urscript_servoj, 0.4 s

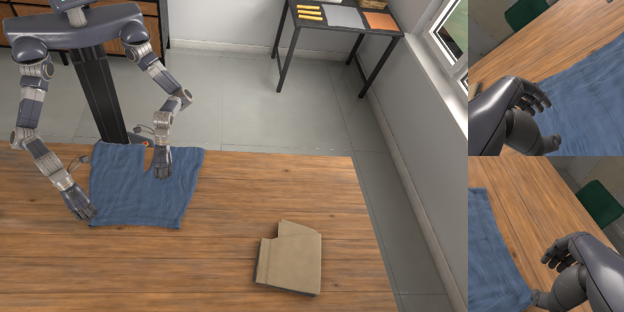R joints 28 59 -46 69 44 -73 7, 657 -181 901, -1 12 -99, 97 23 1, 42, tips 15 19 124, 21 76 126, 4 76 125, -12 76 122, -28 78 109. L joints 30 55 -55 85 43 -77 14, 596 116 903, -1 -8 -100, -94 34 -1, 42, tips 15 -19 124, 21 -75 125, 4 -75 125, -13 -76 121, -28 -78 109. Torso joints 531. Base. Camera 1324 -26 2044, -48 35 -81, 45 89 12
servoj([0.4965, 1.0220, -0.8076, 1.1974, 0.7691, -1.2684, 0.1178]) # right
rq_move(144) # right
set_thumb([0.015, 0.019, 0.124]) # right
set_index([0.021, 0.076, 0.126]) # right
set_middle([0.004, 0.076, 0.125]) # right
set_ring([-0.012, 0.076, 0.122]) # right
set_little([-0.028, 0.078, 0.109]) # right
servoj([0.5308, 0.9675, -0.9665, 1.4776, 0.7507, -1.3363, 0.2514]) # left
rq_move(144) # left
set_thumb([0.015, -0.019, 0.124]) # left
set_index([0.021, -0.075, 0.125]) # left
set_middle([0.004, -0.075, 0.125]) # left
set_ring([-0.013, -0.076, 0.121]) # left
set_little([-0.028, -0.078, 0.109]) # left
set_torso([0.531])
set_base([0.000, 0.000, 0.0000])

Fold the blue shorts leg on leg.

servoj([0.5098, 1.0305, -0.8059, 1.1657, 0.8555, -1.2619, -0.0773]) # right
set_index([0.021, 0.075, 0.125]) # right
set_middle([0.004, 0.075, 0.125]) # right
set_ring([-0.012, 0.075, 0.122]) # right
set_little([-0.028, 0.077, 0.109]) # right
servoj([0.5518, 0.9369, -1.0213, 1.5977, 0.8353, -1.3567, 0.1330]) # left
set_thumb([0.015, -0.018, 0.124]) # left
set_base([0.000, 0.000, -0.0003])
